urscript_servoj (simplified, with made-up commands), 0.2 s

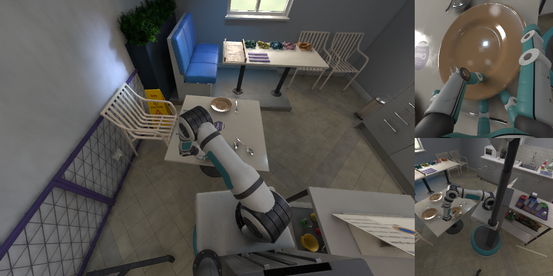R joints -34 66 97 -63 47 -24, 539 130 24, 28 -60 -75, -32 68 -66, 5, tips 0 -8 142, 99 -32 140, 7 10 145, -7 10 144, -100 -33 140. Torso joints 751. Base. Head -5 54. Camera 16 183 947, 58 -5 -81, -9 -100 0
servoj([-0.5996, 1.1451, 1.6943, -1.1050, 0.8217, -0.4142])
rq_move(246)
set_thumb([0.000, -0.008, 0.142])
set_index([0.099, -0.032, 0.140])
set_middle([0.007, 0.010, 0.145])
set_ring([-0.007, 0.010, 0.144])
set_little([-0.100, -0.033, 0.140])
set_torso([0.751])
set_base([0.000, 0.000, 0.0000])
set_head([-0.0866, 0.9426])

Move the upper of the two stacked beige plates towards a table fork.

servoj([-0.5982, 1.1410, 1.6984, -1.1047, 0.8166, -0.4140])
set_thumb([0.000, -0.009, 0.142])
set_index([0.098, -0.032, 0.141])
set_middle([0.006, 0.009, 0.143])
set_ring([-0.007, 0.009, 0.143])
set_little([-0.100, -0.032, 0.140])
set_base([0.000, 0.000, 0.0001])
